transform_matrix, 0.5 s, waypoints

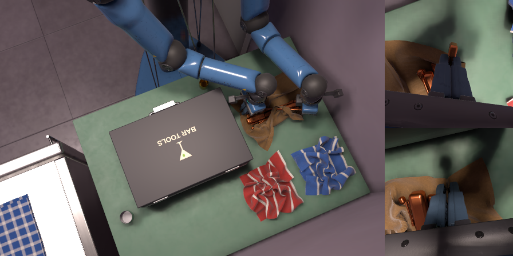R 400 118 17, 4 -18 -98, -100 -2 -3, 7. L 493 320 63, 13 16 -98, 88 -47 4, 5. Base. Camera 674 -210 1339, -21 8 -97, 37 93 0
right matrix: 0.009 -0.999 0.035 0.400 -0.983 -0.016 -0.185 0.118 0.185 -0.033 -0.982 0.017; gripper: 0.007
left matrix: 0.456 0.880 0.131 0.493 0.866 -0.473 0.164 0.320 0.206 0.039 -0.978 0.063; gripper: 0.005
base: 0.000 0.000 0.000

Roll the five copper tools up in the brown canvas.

right matrix: 0.009 -0.999 0.039 0.393 -0.973 -0.017 -0.229 0.107 0.230 -0.036 -0.973 0.019
left matrix: 0.456 0.880 0.131 0.493 0.866 -0.473 0.164 0.320 0.206 0.038 -0.978 0.063; gripper: 0.000
base: 0.001 0.000 0.000
